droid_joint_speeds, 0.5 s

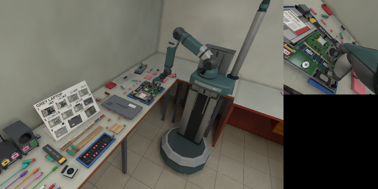R joints 91 56 122 -31 -4, 69 -445 838, -5 8 -100, 5 -99 -9, 2, tips 18 34 106, 19 58 108, 6 43 74. Torso joints 770. Base. Camera 1295 243 1737, -66 -47 -58, -61 79 5

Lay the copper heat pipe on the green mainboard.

[0.00, -0.28, 0.14, 0.14, 0.00, 0.94, 0.000, 0.000, 0.000, 0.000, 0.000, 0.000, 0.000, 0.000, 0.000, 0.001, 0.000, 0.000, 0.000]
